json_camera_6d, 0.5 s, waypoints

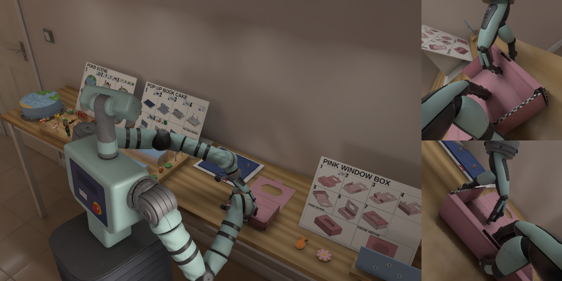R 157 323 1600, 3 81 59, 53 -51 68, 25, tips 13 26 103, 18 64 105, 3 64 105. L 129 267 1690, -10 86 51, -89 -30 34, 81, tips 13 10 103, 17 -89 104, 4 -91 105. Base. Camera 2043, -1 -83 -56
{"right": {"position": [0.157, 0.323, 1.600], "rotation": [-0.850, -0.287, 0.442, 0.526, -0.512, 0.679], "gripper": 0.025, "thumb": [0.013, 0.026, 0.103], "index": [0.018, 0.064, 0.105], "middle": [0.003, 0.064, 0.105]}, "left": {"position": [0.129, 0.267, 1.690], "rotation": [-0.444, 0.416, -0.793, -0.890, -0.305, 0.338], "gripper": 0.081, "thumb": [0.013, 0.010, 0.103], "index": [0.017, -0.089, 0.104], "middle": [0.004, -0.091, 0.105]}, "base": [0.000, 0.000, 0.000]}

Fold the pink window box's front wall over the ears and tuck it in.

{"right": {"position": [0.157, 0.328, 1.602], "rotation": [-0.850, -0.287, 0.442, 0.526, -0.513, 0.679], "gripper": 0.004, "thumb": [0.013, 0.031, 0.103], "index": [0.018, 0.055, 0.104], "middle": [0.003, 0.060, 0.105]}, "left": {"position": [0.125, 0.272, 1.694], "rotation": [-0.444, 0.412, -0.796, -0.886, -0.333, 0.322], "gripper": 0.073, "thumb": [0.013, 0.011, 0.104], "index": [0.017, -0.090, 0.104], "middle": [0.004, -0.079, 0.108]}, "base": [0.000, 0.000, 0.000]}
